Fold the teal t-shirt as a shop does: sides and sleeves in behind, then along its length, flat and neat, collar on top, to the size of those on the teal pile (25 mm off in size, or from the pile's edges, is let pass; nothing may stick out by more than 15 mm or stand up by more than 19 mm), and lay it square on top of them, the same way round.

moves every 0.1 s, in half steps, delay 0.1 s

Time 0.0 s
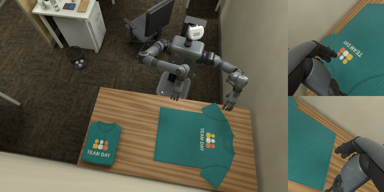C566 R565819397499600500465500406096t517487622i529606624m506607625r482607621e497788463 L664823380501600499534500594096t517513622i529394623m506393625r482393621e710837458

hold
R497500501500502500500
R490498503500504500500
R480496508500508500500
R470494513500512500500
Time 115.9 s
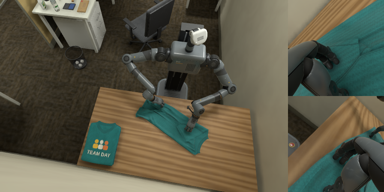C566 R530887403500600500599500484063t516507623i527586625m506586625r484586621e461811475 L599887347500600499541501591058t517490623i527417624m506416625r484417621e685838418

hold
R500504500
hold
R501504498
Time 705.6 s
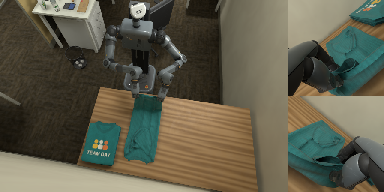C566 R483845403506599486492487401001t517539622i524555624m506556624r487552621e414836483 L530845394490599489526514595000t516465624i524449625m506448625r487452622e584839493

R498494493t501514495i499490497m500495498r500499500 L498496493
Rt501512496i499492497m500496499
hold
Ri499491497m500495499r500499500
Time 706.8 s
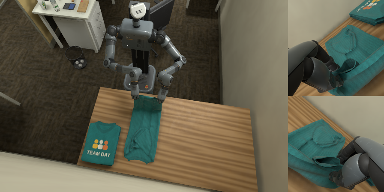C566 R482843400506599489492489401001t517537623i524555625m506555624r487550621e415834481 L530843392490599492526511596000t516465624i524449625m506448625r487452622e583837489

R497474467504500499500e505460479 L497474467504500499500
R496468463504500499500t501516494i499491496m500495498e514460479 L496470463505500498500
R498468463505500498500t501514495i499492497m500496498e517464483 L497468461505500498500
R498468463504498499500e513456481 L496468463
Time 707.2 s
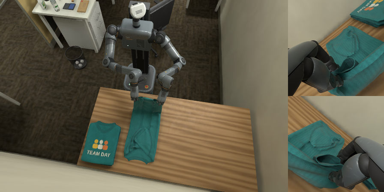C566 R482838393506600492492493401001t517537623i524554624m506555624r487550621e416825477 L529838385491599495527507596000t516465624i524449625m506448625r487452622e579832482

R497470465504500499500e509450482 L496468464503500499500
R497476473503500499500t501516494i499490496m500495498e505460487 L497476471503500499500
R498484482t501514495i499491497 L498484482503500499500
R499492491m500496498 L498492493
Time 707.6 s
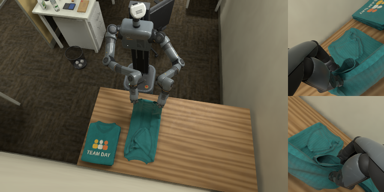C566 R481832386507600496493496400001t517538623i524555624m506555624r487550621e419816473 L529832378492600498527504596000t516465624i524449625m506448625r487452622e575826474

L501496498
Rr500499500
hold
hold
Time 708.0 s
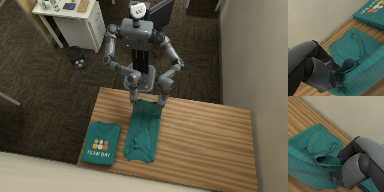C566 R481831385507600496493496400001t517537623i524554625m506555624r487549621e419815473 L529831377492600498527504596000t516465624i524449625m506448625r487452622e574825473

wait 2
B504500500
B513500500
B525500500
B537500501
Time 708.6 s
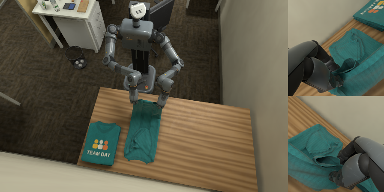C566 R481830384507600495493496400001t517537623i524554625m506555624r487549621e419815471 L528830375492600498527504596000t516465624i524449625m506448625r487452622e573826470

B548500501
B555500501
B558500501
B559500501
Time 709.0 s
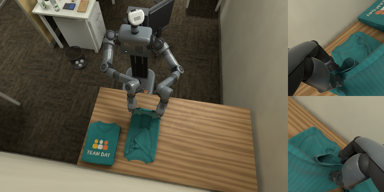C566 R477831364507600496493496400001t517537623i524554625m506555624r487549621e416815452 L525831355492600498527504596000t516465624i524449625m506448625r487452622e570826451

B557500501
B553500500
B544500500
R501496504500500500500 B535500500
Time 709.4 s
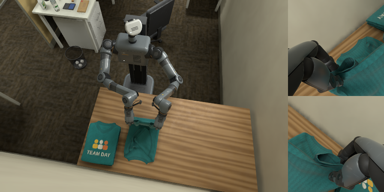C566 R473831339507600496493496400001t517537623i524554625m506555624r487549621e412815427 L521831330492600498527504596000t516465624i524449625m506448625r487452622e566825427

B522500500
B510500500
hold
hold
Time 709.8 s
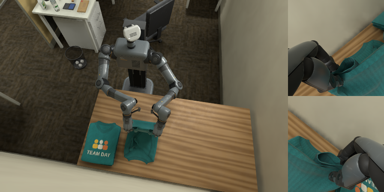C566 R472832328507600496493497400001t517537623i524554625m506555624r487549621e410815416 L519831319492600499527503596000t516465624i524449625m506448625r487452622e564825416

hold
hold
hold
hold
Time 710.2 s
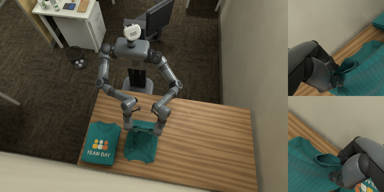C566 R472831329507600496493496400001t517537623i524554625m506555624r487549621e410815416 L520831320492600498527504596000t516465624i524449625m506448625r487452622e565825417

hold
hold
hold
hold
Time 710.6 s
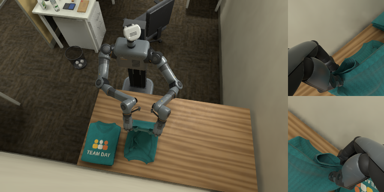C566 R472831329507600496493496400001t517537623i524554625m506555624r487549621e410815417 L519830320492600498527504596000t516465624i524449625m506448625r487452622e564825417

hold
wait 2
R498506495 L498506495
R498514489 L498514489
R495524477498500499500 L495524477498500499500
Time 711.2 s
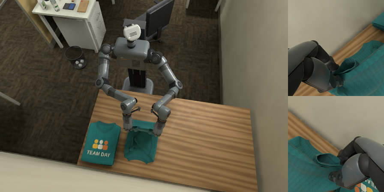C566 R472831328507600496493496400001t517537623i524554625m506555624r487549621e410815417 L519831320492600498527504596000t516465624i524449625m506448625r487452622e564826416

R494532470 L494532470
R492536468497500501500 L492536468497500501500
R492536468 L492536468
R492534468496500501500 L494536468
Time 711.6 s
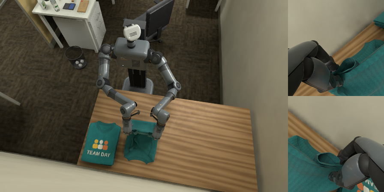C566 R470838322507600495493495400001t517537623i524554625m506555624r487549621e412815417 L518837314492600497527505596000t516465624i524449625m506448625r487452622e561827415

R494532470t502518494i499490496m500495498 L494534470498500499500
R495526477t501516494 L493528476
R497516484 L497516484
R498508493t501515495i499491496 L498508493497498501500
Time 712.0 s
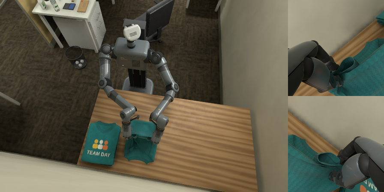C566 R469845316506600493493494400001t517538623i524554625m506555624r487549621e416815417 L517845307492600496527506596000t516465624i524449625m506448625r487452622e557827412

hold
R499500502
hold
hold
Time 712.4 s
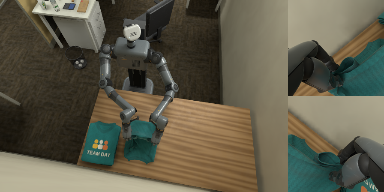C566 R469846315506600493493493400001t517538623i524555625m506556624r487549621e417815417 L517846306491599495527507596000t516465624i524449625m506448625r487452622e556828412

Rt501514495
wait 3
R501500503 L501500503 B501500500
R501500504 L502500507 B502500500
R502500507 L501500509 B504500500
R500500511 L501498509 B505500500
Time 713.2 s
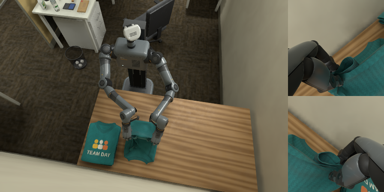C566 R469846315506600493493493400001t517538623i524555625m506556624r487549621e416816416 L517846307491599495526507596000t516465624i524449625m506448625r487452622e557828412

R500498513 L500498511 B506500500
R502498513 L501500515 B507500500
R503500516 L502500518 B509500500
R503500520 L504500518 B510500500
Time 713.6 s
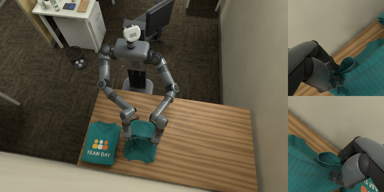C566 R469846315506600493493493400001t517538623i524555625m506556624r487549621e414817414 L517846307491599495527507596000t516465624i524449625m506448625r487452622e558829412

R503500520 L506500519 B511500500
R503500522 L505500523 B511500500
R504500525 L503498527 B512500500
R505498527 L505498529 B513500500
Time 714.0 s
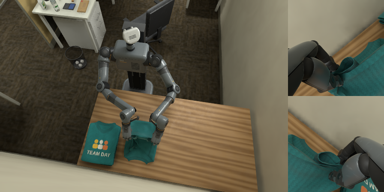C566 R469846315506600493493493400001t517538623i524555625m506556624r487549621e410820411 L517846306491599495527507596000t516465624i524449625m506448625r487452622e560831410

R505500529 L505498527 B514500500
R505500529e481510506 L505502527 B515500500
R505500529 L506502530 B516500500
R504500531 L506498532 B516500500
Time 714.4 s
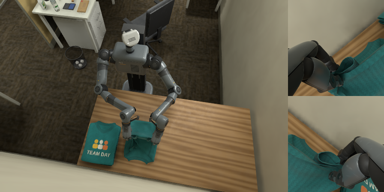C566 R469846315507600493493493401001t517538623i524555625m506556624r487549621e406823406 L517846307491599495527507596000t516465624i524449625m506448625r487452622e563833408

R506500532 L505498534 B516500500
R505500534 L505500534 B516500500
R505500534 L505500534 B517500501
R505500534 L505500534502500501500 B517500500
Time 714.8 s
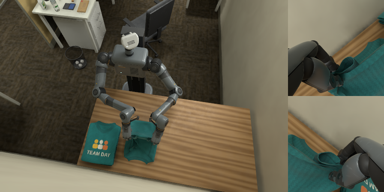C566 R469846315507600493493493401001t517538623i524555625m506556624r487549621e402826401 L517846307492600495527507596000t516465624i524449625m506448625r487452622e566835406

R505500534 L508500532 B517500500
R507500534 L508500532 B517500500
R507500534 L505498534 B517500500
R506500532 L506498532 B516500500
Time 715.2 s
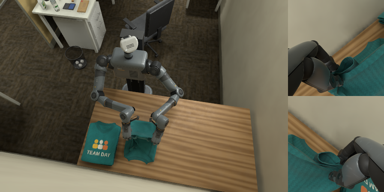C566 R469846315507600493493493400001t517538623i524555625m506556624r487549621e399829395 L517846307491600495527507596000t516465624i524449625m506448625r487452622e568836404

R504498531 L506500532 B516500500
R504500531 L506498532 B516500500
R505500529e492504506 L505500529 B515500500
R505500527 L505500529 B514500500
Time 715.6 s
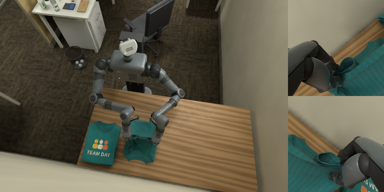C566 R469846315507600493493493400001t517538623i524555625m506556624r487549621e396832390 L517846307491600495527507596000t516465624i524449625m506448625r487452622e570837403

R505500527 L505500527 B513500500
R505500527 L505498527 B513500500
R504498525 L504498525 B512500500
R503498522 L503500520 B511500500
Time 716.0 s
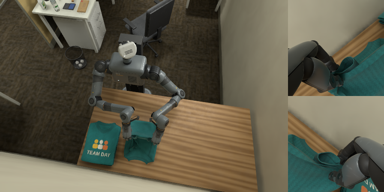C566 R469846315507600493493493401001t517538623i524555625m506556624r487549621e394833385 L517846307491600495527507596000t516465624i524449625m506448625r487452622e571838402

R502500520 L504500518 B510500500
R502500518 L504498518 B509500500
R503500516 L503500516 B508500500
R504498514 L502500513 B507500500
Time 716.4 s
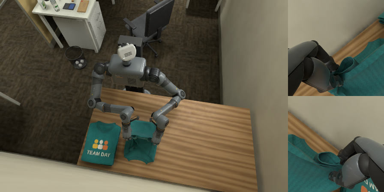C566 R469846315507600493493493400001t517538623i524555625m506556624r487549621e393835382 L517846307491600495527507596000t516465624i524449625m506448625r487452622e572838401

R502498511 L500500511 B505500500
R502500507 L501498509 B504500500
R500500506 L502498507 B503500500
hold
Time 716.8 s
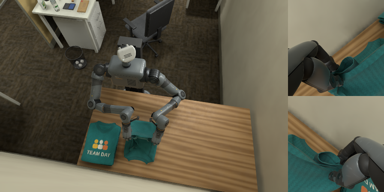C566 R469846315507600493493493400001t517538623i524555625m506556624r487549621e392836380 L517846307492600495527507596000t516465624i524449625m506448625r487452622e572839401

hold
hold
hold
hold
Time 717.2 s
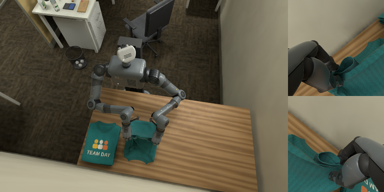C566 R469846315507600493493493400001t517538623i524555625m506556624r487549621e392836380 L517846307492600496527507596000t516465624i524449625m506448625r487452622e573839401

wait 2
R499502497 L499502497
R498506493 L498506493
R496512486503500499500 L496512486503500499500
R495516479504500499500 L494518481505500498500
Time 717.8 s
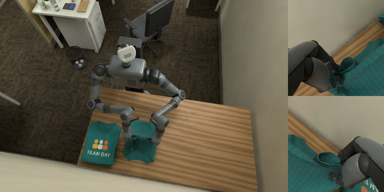C566 R469847314507600493493493400001t517538623i524555625m506556624r487549621e392836380 L517846306492600496527507596000t516465624i524449625m506448625r487452622e572839400

R493522472506500500500 L492522474507500498500
R494526470506500500500 L492528469507502498500
R492530468507498498500 L491532465507502498500
R491532465507498498500 L491534465507500498500
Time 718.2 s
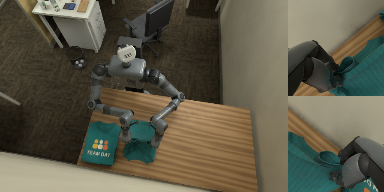C566 R468851309507600497493498400001t517538623i524555625m506556624r487549621e393836379 L515851301493600500527502596000t516465624i524449625m506448625r487452622e570838395

R491534465509500499500t501516494i499490496 L490534467507500498500
R492534468508500501500 L492534469505500498500
R494534470506500500500t501515495 L494534470506500496500
R494534470507500498500t501514495i499491497 L492534469508502496500
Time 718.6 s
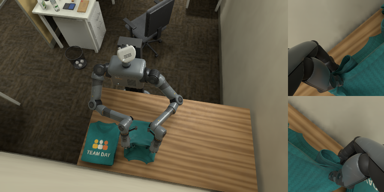C566 R466859302507600504494505400001t517538623i524555625m506556624r487549621e395835379 L514859293494600506528496596000t516465624i524449625m506448625r487452622e566839389

R492536469507500498500 L492534469507502498500
R492536469507500498500t501516494i499490496 L491536471507500498500
R493536472509498499500t501515495 L493538472508500496500
R495538473509498499500t501516494 L493538472508500496500
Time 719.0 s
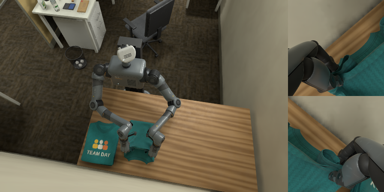C566 R464867295508599510494510401001t517538623i524555625m506555624r487549621e398834378 L512867287496599512528490595000t516465624i524449625m506448625r487452622e561839382

R495538473506500500500t502520492i499488495m500493497 L492538474507500498500
R494538475506500500500t502516494i499490496m500494498 L494538475507502498500
R493538476509500499500t502520492i499488495m500493497 L496538475508502496500
R495538477509500499500t501515495i499491497m500495498 L495538477510500497500
